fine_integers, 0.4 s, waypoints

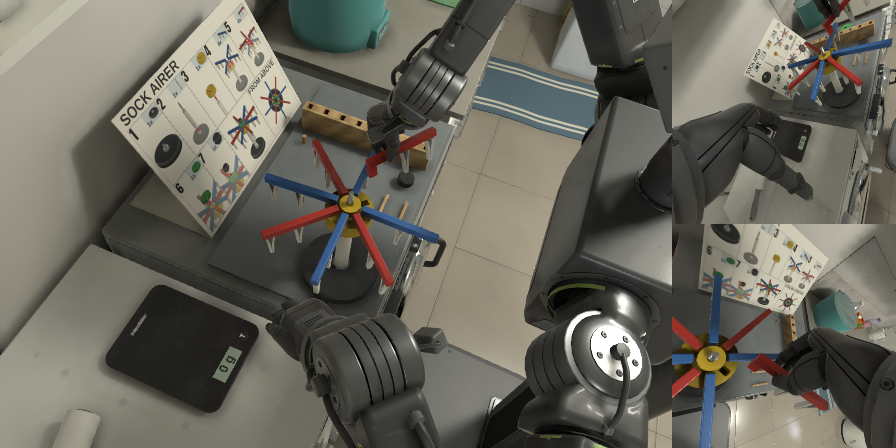R 389 -51 293, -22 4 -97, 77 -61 -20, 7, tips 11 30 104, 20 50 106, 5 50 105, -9 36 47, -18 35 42. L 336 307 343, -6 5 -100, -82 57 8, 81, tips 13 10 103, 18 -89 104, 3 -90 105, -11 -90 102, -24 -88 86. Base. Camera 264 512 939, 18 -52 -83, -91 -42 7
38871,-5094,29261,-26870,-13246,2710,723,1146,3009,10448,1983,4953,10580,496,5030,10497,-884,3568,4659,-1849,3540,4236,33626,30691,34345,14367,-27545,-1209,8060,1263,1041,10328,1772,-8909,10423,334,-8958,10524,-1053,-9010,10211,-2366,-8789,8573,0,0,0

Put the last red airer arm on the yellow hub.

37922,-2312,26414,-26967,-12460,2762,0,1348,4391,9960,1858,4250,10341,467,4417,10220,-855,3541,4678,-1813,3541,4228,33729,30553,34341,14366,-27548,-1204,8060,1263,1035,10330,1774,-8904,10425,334,-8954,10525,-1055,-9011,10210,-2367,-8788,8574,-4,4,-3
